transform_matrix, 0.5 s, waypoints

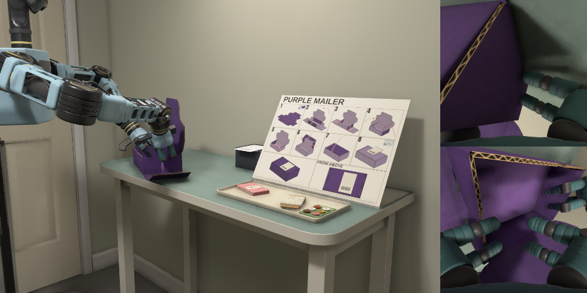R 485 -54 865, 13 68 -72, -28 72 63, 30, tips 18 -23 109, 19 23 109, -19 23 109, -19 -23 110. L 476 101 819, 59 -34 -73, 13 93 -33, 25, tips 18 18 108, 19 -23 109, -19 -17 109, -19 17 109. Base. Camera 346 -1423 1126, 24 95 -17, 97 -25 0
right matrix: -0.951 -0.282 0.130 0.485 -0.121 0.723 0.680 -0.054 -0.286 0.631 -0.721 0.865; gripper: 0.030; thumb: 0.018 -0.023 0.109; index: 0.019 0.023 0.109; middle: -0.019 0.023 0.109; ring: -0.019 -0.023 0.110
left matrix: -0.800 0.127 0.587 0.476 -0.103 0.934 -0.342 0.101 -0.591 -0.334 -0.734 0.819; gripper: 0.025; thumb: 0.018 0.018 0.108; index: 0.019 -0.023 0.109; middle: -0.019 -0.017 0.109; ring: -0.019 0.017 0.109
base: 0.000 0.000 0.000

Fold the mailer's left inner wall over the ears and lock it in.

right matrix: -0.954 -0.274 0.120 0.485 -0.118 0.714 0.690 -0.054 -0.275 0.644 -0.714 0.859; gripper: 0.031; thumb: 0.018 -0.024 0.110; ring: -0.019 -0.031 0.113
left matrix: -0.781 0.137 0.609 0.478 -0.095 0.938 -0.334 0.103 -0.617 -0.319 -0.719 0.806; thumb: 0.018 0.017 0.108; index: 0.019 -0.023 0.107; ring: -0.019 0.018 0.109
